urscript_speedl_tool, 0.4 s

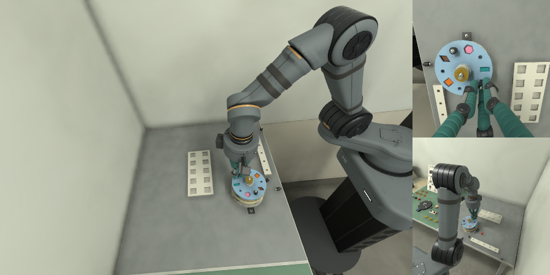R 60 606 363, -1 100 0, -72 0 -70, 12. Base. Camera 711, -7 74 67, 100 9 0

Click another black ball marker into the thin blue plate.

speedl(in_tool([0.000, 0.000, 0.009, 0.00, 0.00, 0.00]), a=5)
rq_move(241)
set_base([0.000, 0.000, 0.000])
